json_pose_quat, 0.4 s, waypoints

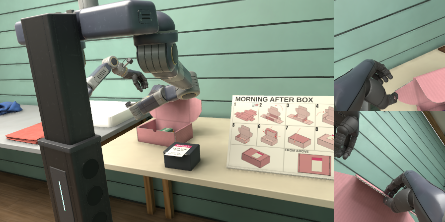R 576 159 230, 91 3 -42, 42 2 91, 4, tips 15 39 124, 22 57 127, 4 58 126, -14 56 123, -27 55 109. L 613 332 257, 24 -33 -91, -97 -12 -21, 35, tips 15 -22 124, 21 -72 125, 4 -72 125, -12 -72 121, -27 -74 109. Base. Camera -596 -741 532, 77 59 -25, 59 -81 -8
{"right": {"position": [0.576, 0.159, 0.230], "rotation": [0.376, 0.586, 0.606, 0.385], "gripper": 0.004, "thumb": [0.015, 0.039, 0.124], "index": [0.022, 0.057, 0.127], "middle": [0.004, 0.058, 0.126], "ring": [-0.014, 0.056, 0.123], "little": [-0.027, 0.055, 0.109]}, "left": {"position": [0.613, 0.332, 0.257], "rotation": [0.041, 0.719, -0.664, 0.203], "gripper": 0.035, "thumb": [0.015, -0.022, 0.124], "index": [0.021, -0.072, 0.125], "middle": [0.004, -0.072, 0.125], "ring": [-0.012, -0.072, 0.121], "little": [-0.027, -0.074, 0.109]}, "base": [0.000, 0.000, 0.000]}

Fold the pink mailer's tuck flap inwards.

{"right": {"position": [0.565, 0.158, 0.237], "rotation": [0.350, 0.601, 0.621, 0.362], "gripper": 0.010, "thumb": [0.015, 0.034, 0.123], "index": [0.022, 0.061, 0.125], "middle": [0.004, 0.060, 0.125], "ring": [-0.013, 0.061, 0.122], "little": [-0.027, 0.062, 0.109]}, "left": {"position": [0.615, 0.332, 0.256], "middle": [0.004, -0.071, 0.125], "ring": [-0.012, -0.072, 0.122]}}
